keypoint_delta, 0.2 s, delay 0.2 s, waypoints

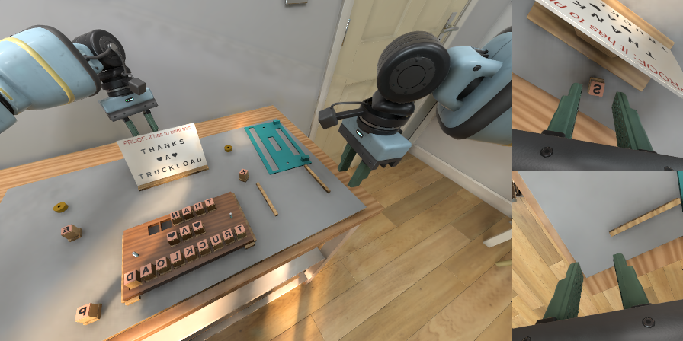R 199 294 265, 0 100 0, -20 0 98, 34. L -298 319 421, 20 96 -21, -71 -1 -71, 34. Base. Head 0 47. Camera 1223, 0 73 68, 100 0 0

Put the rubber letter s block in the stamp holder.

R500500500499500499500500500 L500518500505497495505497495 B500500500 E500500
